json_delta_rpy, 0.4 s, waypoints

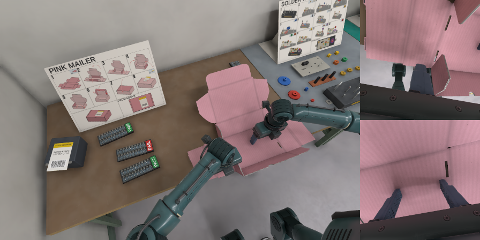R 471 -87 815, 2 0 -100, -1 -100 0, 79. L 404 126 851, 1 -22 -97, 0 -97 22, 0. Base. Camera 228 334 1572, 51 -15 -85, -35 -94 -5

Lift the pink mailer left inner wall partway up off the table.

{"right": {"position": {"x": -2.9, "y": -1.1, "z": -13.0}, "rotation": {"roll": 0.1, "pitch": 0.5, "yaw": 0.5}}, "left": {"position": {"x": -39.9, "y": 43.5, "z": -33.6}, "rotation": {"roll": -5.8, "pitch": -17.5, "yaw": 6.3}}, "base": {"forward": 0.1, "left": 0.0, "turn_left": 0.0}}
